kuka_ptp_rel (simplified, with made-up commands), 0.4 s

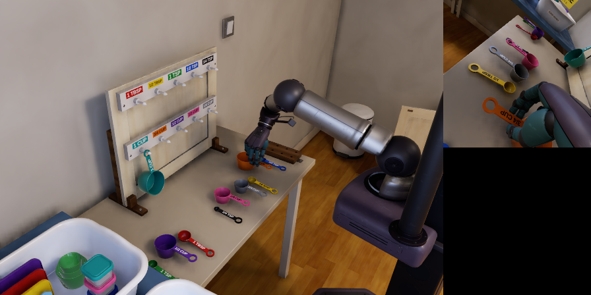R joints -14 73 -51 73 -100 -92 33, 575 -26 49, 0 0 -100, -12 99 0, 15, tips 15 32 125, 24 62 125, 6 62 125, -10 40 66, -21 39 60. Torso joints 651. Base. Camera -231 987 904, 60 -60 -52, -70 -71 1

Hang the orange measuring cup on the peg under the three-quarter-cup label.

GRIP(0.0)
SET_thumb({thumb_x 1.2, thumb_y 12.9, thumb_z -5.0})
SET_index({index_x -0.8, index_y -4.2, index_z -2.0})
SET_middle({middle_x 0.0, middle_y -3.7, middle_z -2.5})
SET_ring({ring_x 0.1, ring_y -0.1, ring_z -2.1})
SET_little({little_x 0.5, little_y 0.1, little_z -1.4})
